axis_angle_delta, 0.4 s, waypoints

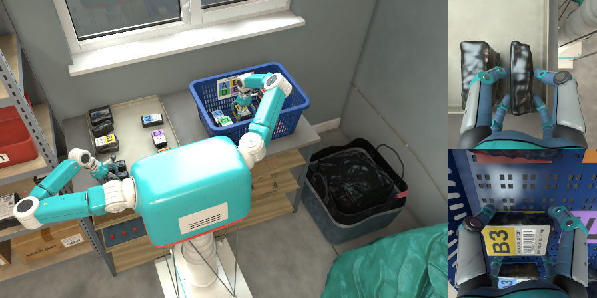R 526 -452 39, 1 1 -100, -70 71 0, 107, tips 0 -62 124, 60 0 124, 0 59 124, -58 0 124. L 324 288 59, 0 -44 -90, -71 -63 31, 55, tips 0 34 123, 34 0 124, 0 -34 124, -34 0 123. Base. Camera -848 212 1447, 62 -25 -75, -37 -93 0

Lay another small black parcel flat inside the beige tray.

right position: -0.1 0.0 2.6; rotation: 0.92 0.34 -0.20 0.1; gripper: 12.3; thumb: 0.0 -0.6 -0.1; index: 0.7 0.0 0.0; middle: 0.0 0.9 0.0; ring: -1.0 0.0 0.0
left position: 0.0 -0.2 3.3; rotation: 0.58 -0.01 0.82 1.3; gripper: 3.7; thumb: 0.0 -1.4 -0.5; index: -2.1 0.0 -0.8; middle: 0.0 2.0 -0.7; ring: 2.0 0.0 -0.7
